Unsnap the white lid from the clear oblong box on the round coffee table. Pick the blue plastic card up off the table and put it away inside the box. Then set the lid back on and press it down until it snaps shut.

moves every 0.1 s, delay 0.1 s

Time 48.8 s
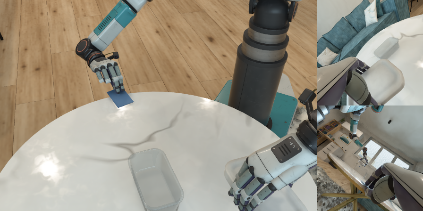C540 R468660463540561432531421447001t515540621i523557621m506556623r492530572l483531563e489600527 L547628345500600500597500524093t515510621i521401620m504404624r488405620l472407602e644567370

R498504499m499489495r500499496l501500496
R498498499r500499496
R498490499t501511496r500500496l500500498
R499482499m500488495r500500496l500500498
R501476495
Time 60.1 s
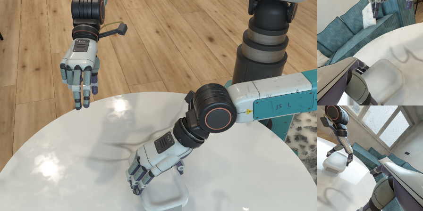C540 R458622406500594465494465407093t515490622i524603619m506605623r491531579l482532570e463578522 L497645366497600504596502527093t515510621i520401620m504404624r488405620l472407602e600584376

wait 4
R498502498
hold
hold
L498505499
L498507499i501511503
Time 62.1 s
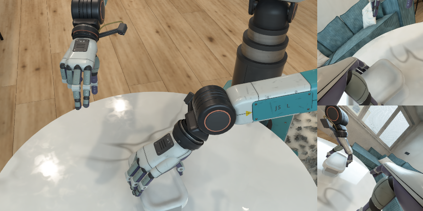C540 R458622406500594465494465407093t515490622i524603619m506605623r491531579l482532570e463578522 L497646366497600504596501527093t515510621i521401620m504404623r488405619l472407602e599584376

Lt500501500i501500500m501500500r501500500
Lt500501499i500499500r500499500l500499499
Lt500501499m500499500l500499499
Lt500501499r500499500l500498499
L498502498t500503498i500499499m500497500r500497500l500496498
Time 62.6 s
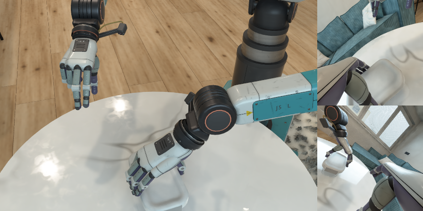C540 R458622406500594465494465407093t515490622i524603619m506605623r491531579l482532570e463578522 L497646366497600504596502527093t515513620i521398620m504402623r488403619l472405602e600584376

Lt501507496i500492496m500492500r500492500l500491495
Lt500508496i500489494m500488497r500488498l500489493
Lt497504498i500493496m500489496r500489496l500490494
Lt499500500i500498499m500494497l500494496
L499503499t500498501
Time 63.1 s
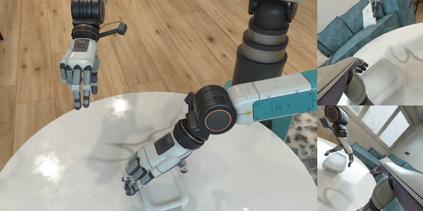C540 R458622406500594465494465407093t515490622i524603619m506605623r491531579l482532570e463578522 L497646366497600504596502527093t514520617i521389615m504389620r488390617l472392594e600584376

Lt502497501
Lt502497501l500501501
L499502498t500498501
L499494498
L499484498
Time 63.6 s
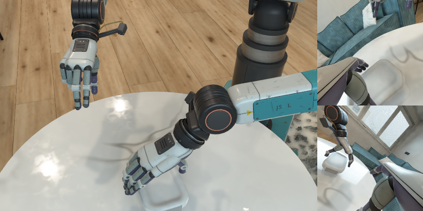C540 R458622406500594465494465407093t515490622i524603619m506605623r491531579l482532570e463578522 L498645366497600504596502527093t515517618i521390615m504389619r488388615l472392594e600584376

L500474498
L503468498
L514466496
L525467495e537479483
L533469493
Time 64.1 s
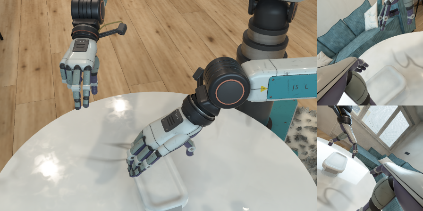C540 R458622406501594465494465407093t515490622i524603619m506605623r491531579l482532570e463578522 L502628365496600504596502527093t515517618i521390615m504389619r488388615l472392594e605578372

L536472493
L531478494
L523485496
L512493497
hold
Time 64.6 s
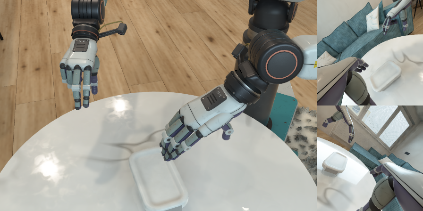C540 R458622406500594465494465407093t515490622i524603619m506605623r491531579l482532570e463578522 L518615363496600504596502527093t515517618i521390615m504389619r488388615l472392594e623571367

hold
hold
hold
hold
hold
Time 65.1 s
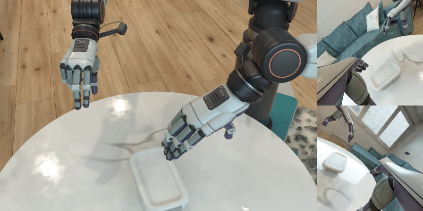C540 R458622406500594465494465407093t515490622i524603619m506605623r491531579l482532570e463578522 L519615363497600504596502527093t515517618i521390615m504389619r488388615l472392594e624570367

hold
hold
hold
hold
hold
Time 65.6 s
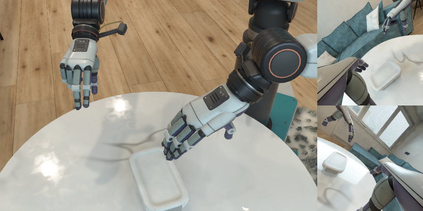C540 R458622406500594465494465407093t515490622i524603619m506605623r491531579l482532570e463578522 L519615363497600504596502527093t515517618i521390615m504389619r488388615l472392594e624570367

done
